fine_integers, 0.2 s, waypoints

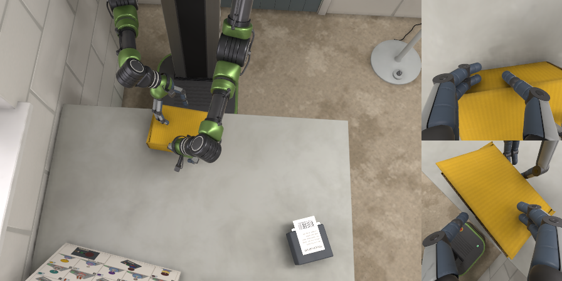R 435 -22 104, 45 36 -81, 74 -67 11, 88, tips 0 -51 146, 12 51 147, -12 56 146. L 583 19 56, -6 -8 -99, -33 -94 10, 36, tips 0 27 145, 12 -26 147, -12 -26 146. Base. Camera 967 145 1435, -31 -2 -95, -5 100 -1
43527,-2188,10425,-25948,-12078,-8918,8766,0,-5108,14627,1151,5129,14662,-1152,5606,14642,58324,1915,5645,30086,-5079,-741,3569,0,2694,14533,1152,-2589,14653,-1151,-2579,14635,0,0,0

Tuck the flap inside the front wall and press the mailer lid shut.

42791,-2175,9679,-25133,-11615,-7817,8882,0,-5338,14604,1152,5276,14660,-1151,5161,14708,58334,1910,5664,30085,-5091,-724,3582,0,2686,14512,1152,-2602,14647,-1151,-2573,14629,-8,6,3
